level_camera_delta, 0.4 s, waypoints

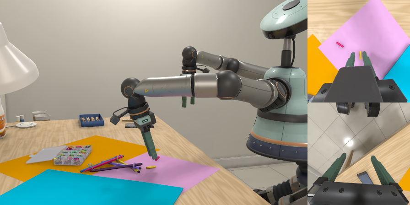R 162 293 1641, 0 100 0, -50 0 -87, 80. L -3 368 1124, 28 95 10, 32 0 -95, 24. Camera 417, 0 17 98, 100 0 0

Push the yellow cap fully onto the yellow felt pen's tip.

L503539496500498500500
